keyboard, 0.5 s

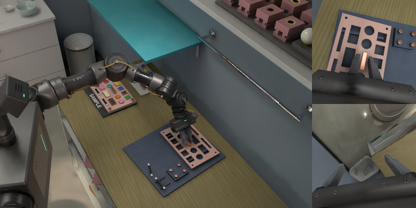R -55 1032 348, 0 100 0, -14 0 99, 110. L 146 1245 1051, 26 88 -40, -84 0 -55, 23. Base. Camera 1289, 0 69 72, 100 0 0

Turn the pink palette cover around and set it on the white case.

L> a1 x4
